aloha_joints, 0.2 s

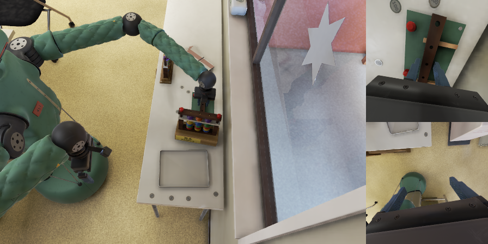R joints 7 118 21 128 129 -92 42, 470 -403 385, 0 0 -100, 0 -100 0, 110. L joints 94 20 -100 70 96 -83 128, 951 38 39, 0 0 -100, 98 -19 0, 34. Torso joints 452. Base. Camera 731 -736 1221, 7 49 -87, 99 -10 3
[1.639, 0.345, -1.747, 1.213, 1.683, -1.446, 2.236, 0.31, 0.122, 2.064, 0.361, 2.229, 2.249, -1.614, 0.736, 1.00, 0.452, 0.000, 0.000, 0.000]

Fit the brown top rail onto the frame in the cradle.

[1.627, 0.344, -1.748, 1.213, 1.673, -1.437, 2.237, 0.31, 0.123, 2.064, 0.361, 2.229, 2.249, -1.614, 0.736, 1.00, 0.452, 0.000, 0.000, 0.000]
